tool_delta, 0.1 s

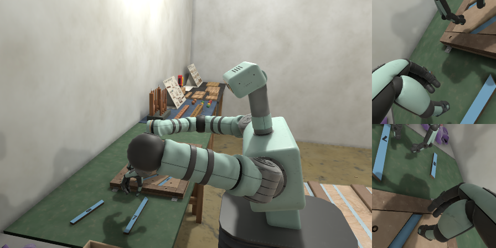R -190 573 1019, 0 100 1, -77 1 -64, 26, tips 13 20 105, 17 59 106, 3 58 105. L -182 572 855, -4 100 -6, 90 1 -44, 26, tips 13 -21 104, 18 -59 105, 3 -59 105. Base. Camera 638, 1 32 95, 100 -4 0

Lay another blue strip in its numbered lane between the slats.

R529516500500501518501t500500500i500500500m500500500 L446494505500502498501t499500500i500500500m500500500 B500500500
